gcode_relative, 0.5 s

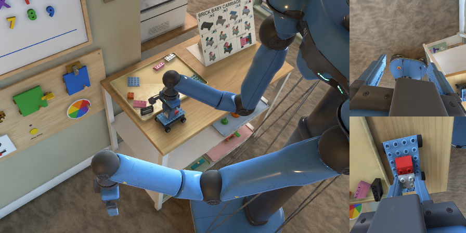R 381 -329 80, 0 0 -100, -50 86 0, 31. L 635 111 231, 0 0 -100, 0 -100 0, 94. Base. Camera 568 489 1155, -16 -59 -79, -98 15 8

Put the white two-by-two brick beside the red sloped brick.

T1 G91 G1 X-0.6 Y0.2 Z-5.3 A-0.1 B-0.3 C0.4 S0.0
